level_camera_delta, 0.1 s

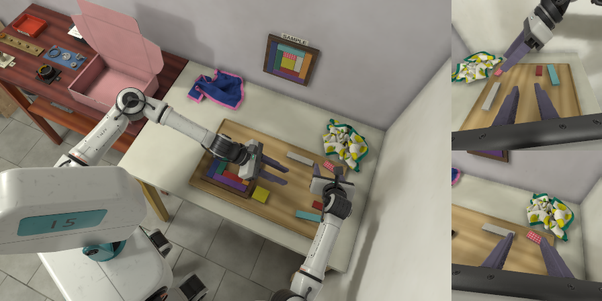R 361 1047 473, 17 66 74, 97 1 -23, 62. L 203 1030 442, 82 54 -17, -20 0 -98, 36. Base. Camera 1131, 0 89 47, 100 0 0

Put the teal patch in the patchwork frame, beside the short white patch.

R531505496499514499500 L531512459501502499500 B500500500
